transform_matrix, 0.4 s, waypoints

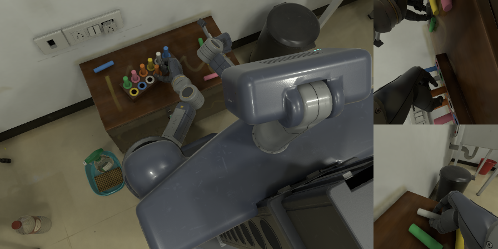R 563 -241 413, 49 2 -87, 5 -100 0, 5, tips 15 32 124, 16 61 125, 6 44 69, -10 40 61, -21 39 55. L 511 37 459, 61 61 -51, -71 71 0, 14, tips 15 -26 124, 16 -68 125, 7 -42 71, -10 -41 64, -22 -39 58. Base. Camera -32 219 1479, 28 -17 -95, -43 -90 4
right matrix: 0.868 0.053 0.493 0.563 0.047 -0.999 0.024 -0.241 0.494 0.003 -0.869 0.413; gripper: 0.005; thumb: 0.015 0.032 0.124; index: 0.016 0.061 0.125; middle: 0.006 0.044 0.069; ring: -0.010 0.040 0.061; little: -0.021 0.039 0.055
left matrix: -0.360 -0.705 0.610 0.511 -0.362 0.709 0.605 0.037 -0.860 -0.003 -0.511 0.459; gripper: 0.014; thumb: 0.015 -0.026 0.124; index: 0.016 -0.068 0.125; middle: 0.007 -0.042 0.071; ring: -0.010 -0.041 0.064; little: -0.022 -0.039 0.058
base: 0.000 0.000 0.000

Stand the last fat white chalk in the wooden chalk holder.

right matrix: 0.868 0.053 0.493 0.563 0.047 -0.999 0.024 -0.241 0.494 0.003 -0.870 0.412; gripper: 0.000; thumb: 0.015 0.039 0.123; index: 0.016 0.055 0.124; middle: 0.006 0.044 0.065; ring: -0.010 0.040 0.059; little: -0.021 0.040 0.052
left matrix: -0.368 -0.711 0.599 0.507 -0.379 0.703 0.602 0.034 -0.849 -0.006 -0.528 0.487; gripper: 0.015; index: 0.015 -0.068 0.125; middle: 0.007 -0.043 0.074; ring: -0.010 -0.041 0.066; little: -0.021 -0.039 0.059
